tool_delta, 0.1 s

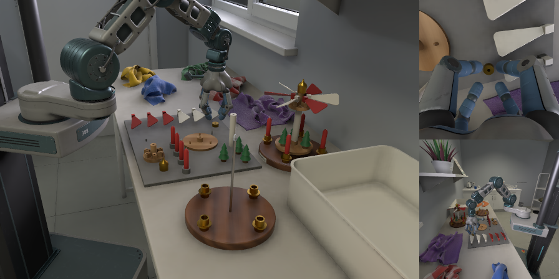R 33 503 1196, 0 100 0, 70 0 72, 40, tips 0 -29 158, 29 0 157, 0 29 158, -30 0 157. Base. Camera 563, 1 45 89, 100 -3 0

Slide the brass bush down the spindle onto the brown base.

R500500502500500500501t500500500i500500500m500500500r500500500 B500500500
